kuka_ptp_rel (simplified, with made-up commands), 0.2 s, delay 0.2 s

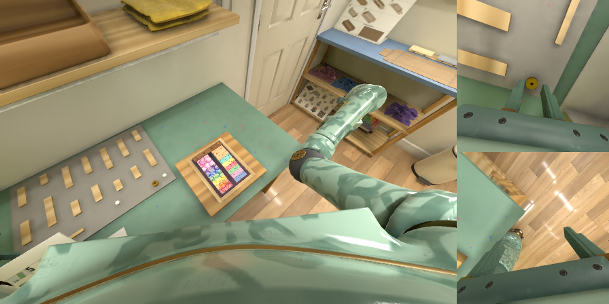R joints 44 -5 53 86 94 135 75, 438 -457 118, 0 0 -100, 0 -100 0, 110. L joints 28 98 -93 81 134 -31 -84, 133 666 50, 0 0 -100, -79 -61 0, 31. Torso joints 415. Base. Camera 109 -7 637, 51 -6 -86, -11 -99 0

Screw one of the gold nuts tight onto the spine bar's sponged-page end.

L: PTP_REL {A1 -0.22, A2 -0.31, A3 0.06, A4 -0.32, A5 0.21, A6 0.11, A7 1.38}
